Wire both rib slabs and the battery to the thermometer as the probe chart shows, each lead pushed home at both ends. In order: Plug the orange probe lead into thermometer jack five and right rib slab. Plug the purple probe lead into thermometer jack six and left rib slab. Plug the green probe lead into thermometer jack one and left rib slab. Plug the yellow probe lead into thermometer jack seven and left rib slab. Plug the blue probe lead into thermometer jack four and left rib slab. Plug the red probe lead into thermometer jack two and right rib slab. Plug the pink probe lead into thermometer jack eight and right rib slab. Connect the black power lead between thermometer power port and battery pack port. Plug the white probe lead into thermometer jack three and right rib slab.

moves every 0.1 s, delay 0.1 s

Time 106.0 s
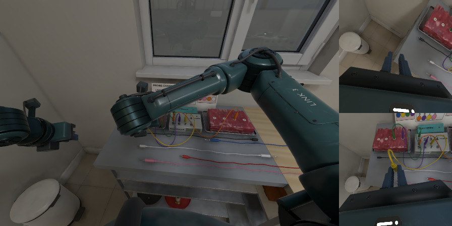C538 R476576340489571569599500516011e554526327 L410584327487582556597500524019e368523242 E486539

R512530547e520514501
R507527547e512515501
R499523547e501515501
R486516546e487510501
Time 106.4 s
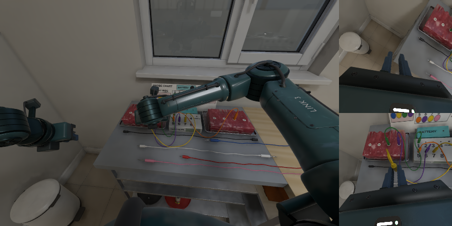C538 R480589361489571569599500516011e559533328 L410585327487582556597500524019e368524243 E486539

R475510545e473508501
R466503544
R462502542
R463503539501500501500
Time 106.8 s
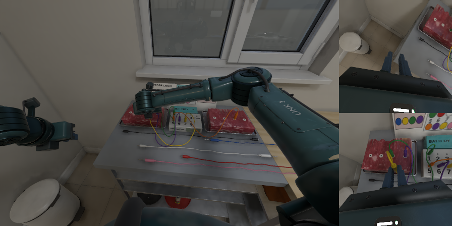C538 R469591381489571569599500516011e544536328 L410584327486582556597500524019e368523242 E486539

R467506534
R473507527
R480508520
R487507512
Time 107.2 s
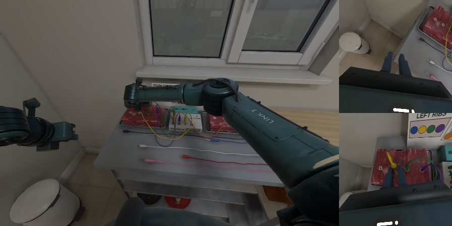C538 R457594395490571569599500515011e528543324 L410584327486582556597500524019e368523242 E486539

R491505506
R495502502
hold
hold
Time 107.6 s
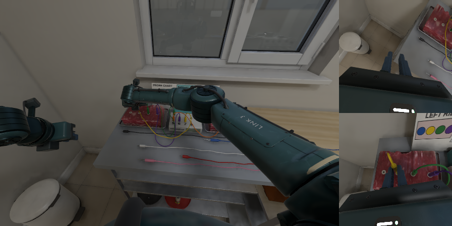C538 R454596397489571570599500516011e524544322 L410584327487582556597500524019e368523242 E486539

hold
hold
R492500499
R485500497
R482500495
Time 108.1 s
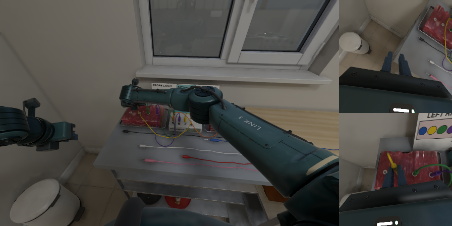C538 R451596397489571570599500515011e521545321 L410584327486582556597500524019e368523242 E486539

R486500496
R498500499e497497499
R510500502e510494507
R517499505
